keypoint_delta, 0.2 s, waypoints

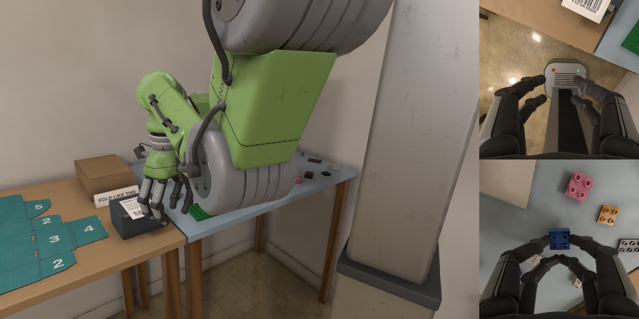R -161 417 1038, 0 100 0, -18 0 -98, 25, tips 18 -19 146, 18 22 146, -18 5 146, -18 -5 146. L -145 323 552, 0 100 0, 53 0 85, 42, tips 18 29 147, 18 -29 147, -18 -29 147, -18 29 147. Base. Camera 467, 1 34 94, 100 -3 0

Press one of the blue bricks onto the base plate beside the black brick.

R500492500497499484502499513t500526487i500460478m500464472r500536472 L500500500497500496502500504t500500500i500500500m500500500r500500500 B500500500
